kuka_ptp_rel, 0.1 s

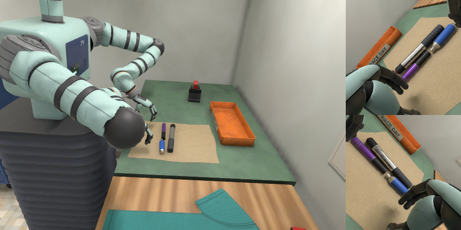R joints 70 40 -97 139 63 -125 161, 316 -80 864, 3 0 -100, 100 0 3, 36, tips 13 17 104, 18 64 105, 4 65 105. L joints 76 40 -101 139 63 -120 163, 319 80 869, 3 -1 -100, -100 0 -3, 40, tips 12 -13 105, 18 -65 106, 4 -66 105. Torso joints 268. Base. Camera 416 -750 1357, 2 87 -49, 100 1 6

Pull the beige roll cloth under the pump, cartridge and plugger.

R: PTP_REL {A1 -0.02, A2 -0.07, A3 -0.01, A4 -0.07, A5 -0.02, A6 0.01, A7 0.00}
R: GRIP(39.3)
L: PTP_REL {A1 -0.42, A2 0.13, A3 0.21, A4 0.07, A5 -0.14, A6 -0.21, A7 -0.19}
L: GRIP(40.1)
